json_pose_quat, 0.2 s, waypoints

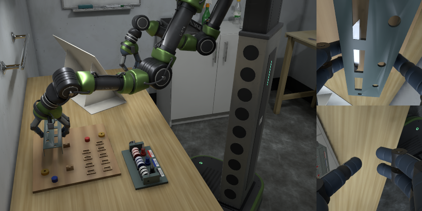R 447 153 121, -4 -3 -100, -45 -89 5, 18, tips 0 -18 146, 12 17 147, -12 17 147. L 381 729 92, 23 -20 -95, 68 73 0, 54, tips 0 35 145, 12 -36 146, -12 -36 147. Base. Camera -430 1357 710, 45 -76 -47, -86 -52 1
{"right": {"position": [0.447, 0.153, 0.121], "rotation": [0.022, 0.972, -0.232, -0.016], "gripper": 0.018, "thumb": [0.000, -0.018, 0.146], "index": [0.012, 0.017, 0.147], "middle": [-0.012, 0.017, 0.147]}, "left": {"position": [0.381, 0.729, 0.092], "rotation": [0.144, 0.360, 0.920, -0.054], "gripper": 0.054, "thumb": [0.000, 0.035, 0.145], "index": [0.012, -0.036, 0.146], "middle": [-0.012, -0.036, 0.147]}, "base": [0.000, 0.000, 0.000]}

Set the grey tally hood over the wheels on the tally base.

{"left": {"position": [0.327, 0.703, 0.130], "rotation": [0.144, 0.360, 0.920, -0.057], "gripper": 0.039, "thumb": [0.000, 0.018, 0.142], "index": [0.012, -0.022, 0.144], "middle": [-0.012, -0.022, 0.145]}, "base": [0.000, 0.000, -0.001]}
